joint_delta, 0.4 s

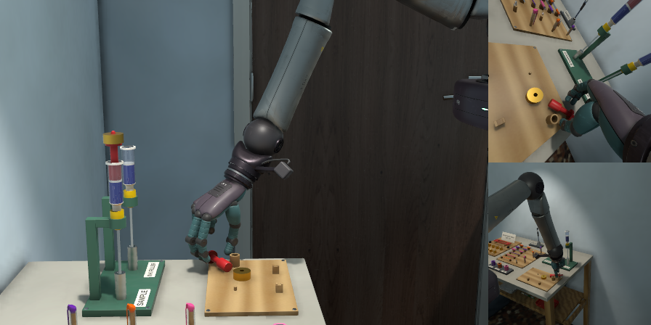R joints 10 72 3 84 115 19 -151, 630 -2 37, 3 -5 -100, 87 49 0, 38, tips 15 20 124, 23 73 125, 6 74 125, -10 41 66, -21 39 59. Torso joints 820. Base. Camera 700 1121 446, -11 -97 -21, -99 11 -1

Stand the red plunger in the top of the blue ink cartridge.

R494518492488516508489499t500500500i500500500m500500500r500500500l499500499 B500500500
